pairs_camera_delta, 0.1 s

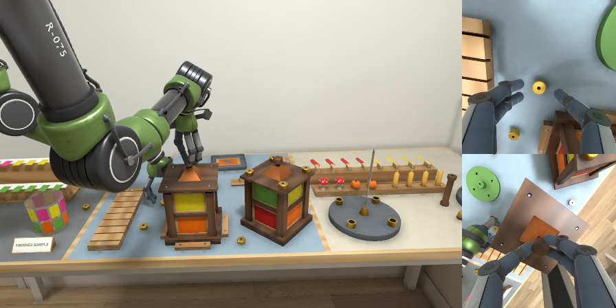R -118 14 907, 7 92 39, 62 27 -74, 16, tips 0 -17 145, 12 16 146, -12 17 146. L -232 149 1109, -2 91 42, 100 -1 6, 47, tips 0 33 146, 12 -32 147, -12 -32 147. Base. Camera 624, -4 -91 -42

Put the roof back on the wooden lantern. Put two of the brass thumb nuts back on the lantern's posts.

R: position x=+1 y=+7 z=+3 grip=-15 thumb thumb_x=+0 thumb_y=+23 thumb_z=-11 index index_x=+0 index_y=-20 index_z=-9 middle middle_x=+0 middle_y=-19 middle_z=-8 | L: position x=+0 y=+0 z=+0 grip=+1 thumb thumb_x=+0 thumb_y=+0 thumb_z=+0 index index_x=+0 index_y=-1 index_z=+0 middle middle_x=+0 middle_y=+0 middle_z=+0 | base forward=+0 left=+0 turn_left=+0.0
